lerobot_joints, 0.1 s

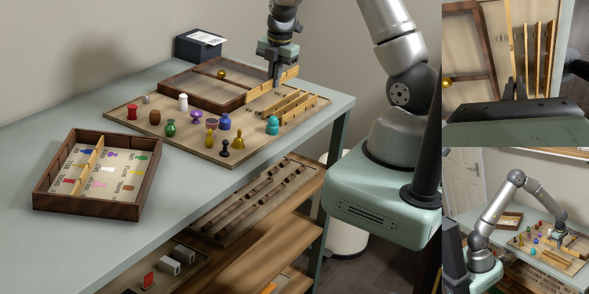R joints 13 36 -17 107 16 39 52, 492 -221 84, 0 0 -100, -100 1 0, 4. Torso joints 526. Camera -344 1392 834, 46 -75 -47, -83 -56 8
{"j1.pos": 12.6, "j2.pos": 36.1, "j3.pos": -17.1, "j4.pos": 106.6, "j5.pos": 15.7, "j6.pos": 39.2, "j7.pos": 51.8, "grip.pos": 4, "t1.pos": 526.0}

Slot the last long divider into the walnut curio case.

{"j1.pos": 7.1, "j2.pos": 32.9, "j3.pos": -17.8, "j4.pos": 108.6, "j5.pos": 14.5, "j6.pos": 41.0, "j7.pos": 56.2, "grip.pos": 0, "t1.pos": 525.8}
